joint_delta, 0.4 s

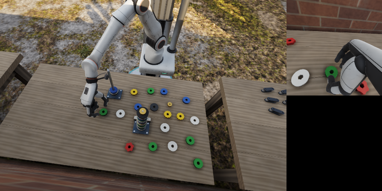R joints 44 22 108 53 40 -68, 606 -297 38, 18 38 -91, 90 -45 -1, 33, tips 22 28 161, 22 104 162, 9 62 105, -14 57 93, -30 56 84. Torso joints 357. Base. Camera 922 -24 853, -49 -2 -87, -11 99 4

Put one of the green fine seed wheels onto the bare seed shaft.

R496502514533487474501t500500500i500500500m500500500r500500500l501500500 B500500500
